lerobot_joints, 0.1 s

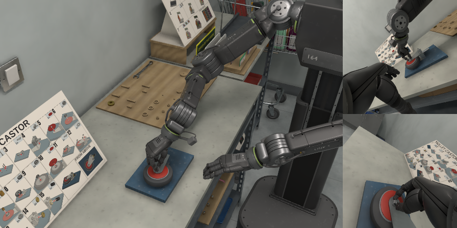R joints 39 41 -40 74 22 -66 56, 619 -380 70, 0 -1 -100, 84 -54 0, 0, tips 5 33 104, 21 45 105, 5 38 59, -8 34 52, -18 34 48. L joints 75 1 -103 56 104 -18 -23, 589 -168 116, 12 -27 -96, -41 87 -29, 81, tips 13 10 103, 18 -89 104, 3 -90 105, -11 -90 102, -24 -88 86. Torso joints 834. Base. Camera 1316 100 938, -68 -41 -61, -52 85 0
{"right_j1.pos": 39.2, "right_j2.pos": 40.9, "right_j3.pos": -39.9, "right_j4.pos": 74.0, "right_j5.pos": 22.4, "right_j6.pos": -66.3, "right_j7.pos": 55.6, "right_grip.pos": 0, "right_thumb_x.pos": 5.2, "right_thumb_y.pos": 32.7, "right_thumb_z.pos": 104.2, "right_index_x.pos": 20.9, "right_index_y.pos": 45.3, "right_index_z.pos": 105.0, "right_middle_x.pos": 5.1, "right_middle_y.pos": 37.6, "right_middle_z.pos": 59.1, "right_ring_x.pos": -7.9, "right_ring_y.pos": 34.1, "right_ring_z.pos": 52.2, "right_little_x.pos": -18.2, "right_little_y.pos": 33.8, "right_little_z.pos": 47.8, "left_j1.pos": 74.9, "left_j2.pos": 0.7, "left_j3.pos": -103.2, "left_j4.pos": 55.8, "left_j5.pos": 103.9, "left_j6.pos": -17.7, "left_j7.pos": -22.8, "left_grip.pos": 100, "left_thumb_x.pos": 12.6, "left_thumb_y.pos": 10.4, "left_thumb_z.pos": 103.3, "left_index_x.pos": 17.7, "left_index_y.pos": -89.1, "left_index_z.pos": 104.2, "left_middle_x.pos": 3.3, "left_middle_y.pos": -89.6, "left_middle_z.pos": 105.2, "left_ring_x.pos": -10.5, "left_ring_y.pos": -90.1, "left_ring_z.pos": 102.1, "left_little_x.pos": -23.7, "left_little_y.pos": -87.9, "left_little_z.pos": 85.7, "t1.pos": 834.2, "forward.pos": 0.0, "left.pos": 0.0, "turn_left.pos": 0.0}

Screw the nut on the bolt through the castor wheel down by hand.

{"right_j1.pos": 39.2, "right_j2.pos": 40.9, "right_j3.pos": -39.9, "right_j4.pos": 74.0, "right_j5.pos": 22.4, "right_j6.pos": -66.3, "right_j7.pos": 55.6, "right_grip.pos": 0, "right_thumb_x.pos": 17.3, "right_thumb_y.pos": 41.1, "right_thumb_z.pos": 102.4, "right_index_x.pos": 17.4, "right_index_y.pos": 34.0, "right_index_z.pos": 100.2, "right_middle_x.pos": 5.1, "right_middle_y.pos": 37.5, "right_middle_z.pos": 58.2, "right_ring_x.pos": -8.0, "right_ring_y.pos": 34.2, "right_ring_z.pos": 51.7, "right_little_x.pos": -17.9, "right_little_y.pos": 33.8, "right_little_z.pos": 47.4, "left_j1.pos": 74.9, "left_j2.pos": 0.7, "left_j3.pos": -103.1, "left_j4.pos": 55.7, "left_j5.pos": 103.9, "left_j6.pos": -17.7, "left_j7.pos": -22.9, "left_grip.pos": 100, "left_thumb_x.pos": 12.6, "left_thumb_y.pos": 10.4, "left_thumb_z.pos": 103.3, "left_index_x.pos": 17.7, "left_index_y.pos": -89.1, "left_index_z.pos": 104.2, "left_middle_x.pos": 3.3, "left_middle_y.pos": -89.6, "left_middle_z.pos": 105.2, "left_ring_x.pos": -10.5, "left_ring_y.pos": -90.1, "left_ring_z.pos": 102.1, "left_little_x.pos": -23.7, "left_little_y.pos": -87.9, "left_little_z.pos": 85.7, "t1.pos": 834.2, "forward.pos": 0.1, "left.pos": 0.0, "turn_left.pos": 0.0}
